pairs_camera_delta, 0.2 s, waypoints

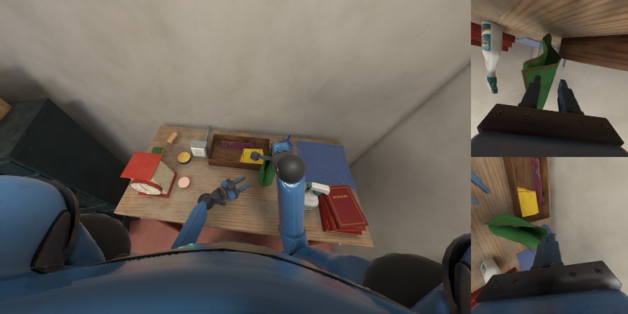R 154 -23 633, 4 -24 97, -6 -97 -24, 2. L 51 129 812, 82 -33 46, -54 -70 47, 36. Base. Camera 879, 0 -56 -83

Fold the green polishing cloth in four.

R: position x=-1 y=-1 z=+0 rotation rx=-0.1 ry=+1.8 rz=+2.7 grip=-1 | L: position x=+0 y=+0 z=+0
